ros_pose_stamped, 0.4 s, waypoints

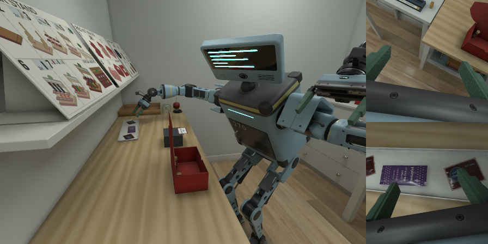R 572 -656 99, 69 1 -72, 2 -100 0, 93. L 285 375 338, 74 0 -67, -5 -100 -5, 110. Base. Camera 812 566 478, -44 -83 -35, -88 47 -1
right_pose: {position: {x: 0.5723, y: -0.6565, z: 0.0991}, orientation: {x: -0.928, y: -0.011, z: -0.372, w: 0.002}}
right_gripper: {position: 0.0927}
left_pose: {position: {x: 0.2846, y: 0.3753, z: 0.3380}, orientation: {x: -0.913, y: 0.030, z: -0.406, w: 0.011}}
left_gripper: {position: 0.1100}
base: {forward: 0.0000, left: 0.0000, turn_left: 0.000}

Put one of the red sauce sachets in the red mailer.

right_pose: {position: {x: 0.5870, y: -0.7364, z: 0.0815}, orientation: {x: -0.928, y: -0.020, z: -0.372, w: 0.004}}
left_pose: {position: {x: 0.2847, y: 0.3753, z: 0.3379}, orientation: {x: -0.914, y: 0.030, z: -0.405, w: 0.012}}
base: {forward: -0.0001, left: -0.0001, turn_left: 0.000}
